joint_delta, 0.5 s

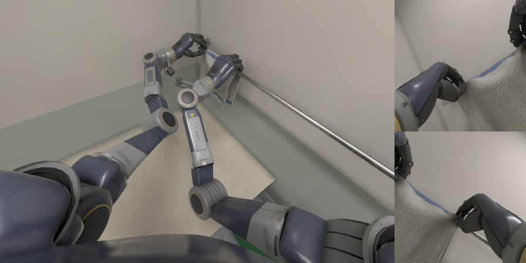R joints -62 50 34 74 -119 -62 65, 611 -47 1252, 69 -60 -42, 34 -24 91, 4, tips 17 41 123, 21 59 125, 4 60 124, -13 56 122, -27 58 109. L joints -5 70 42 37 61 -74 -87, 754 82 1252, 53 -74 -42, -21 36 -91, 2, tips 17 -42 122, 21 -59 124, 4 -59 124, -13 -57 121, -28 -59 110. Torso joints 674. Base. Head 9 54. Camera 107 12 1525, 57 9 -81, 15 -99 0

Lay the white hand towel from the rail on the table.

R490501496505500492492497t500515494i500489496m500496499r500499500l500499500 L502495499521499488515498t501487495i499509497m500502499r500501500l500502500 B500500500
